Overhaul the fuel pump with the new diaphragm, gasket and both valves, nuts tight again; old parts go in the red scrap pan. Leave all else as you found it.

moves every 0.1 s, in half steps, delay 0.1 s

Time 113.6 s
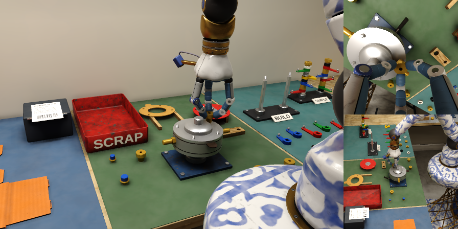C525 R526578423500600501576499565018t500483646i514510646m485509645e537458365

R501498497500382500500
R501498497500382500500
R501498497500382500500
R501498497500382500500
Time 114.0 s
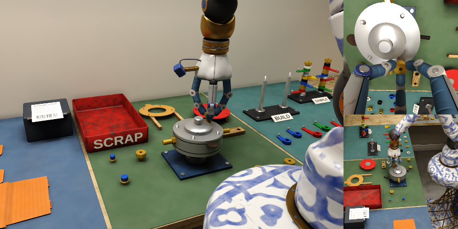C525 R526578424500600501487499599018t500483646i514511646m485508646e544457368

R501498497499382498500
R501498497499382498500
R501498497498382501500i483486489m518492490
R501498497498380501500e533502514
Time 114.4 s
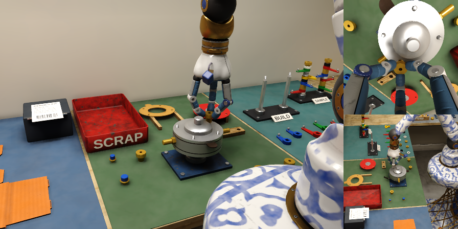C525 R525578423500600501421500561018t500483646i513510646m485508646e548457369

R501498497500382500500
R501498497500382500500
R502498499500380500500
R502498499499382498500
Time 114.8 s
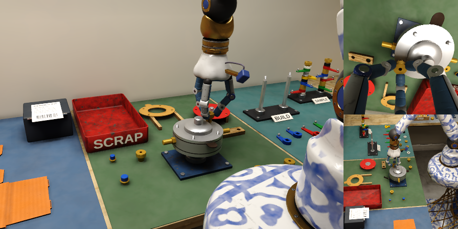C525 R525578423500600500406500466018t500482646i513510646m485508646e555458373

R502498499500382500500
R502498499500380500500
R502498499500382500500
R501498497500382500500
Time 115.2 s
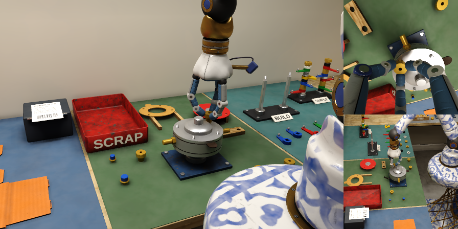C525 R525578423500600500467500406018t500482646i513510646m485508646e561459375

R501498497500382500500i484486489m518494490
R500498500500382500500
R500498500500388500500e549522520
R500498500500432500500
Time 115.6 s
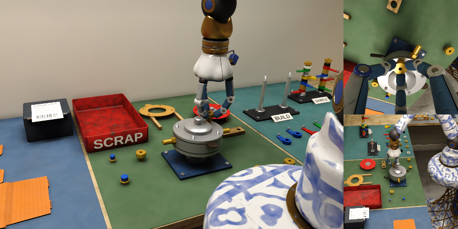C525 R525578423500600501551500414018t500482646i514509646m486509645e570462378

R500498500500476500500t500515493i483488489m516493491
hold
hold
hold
hold
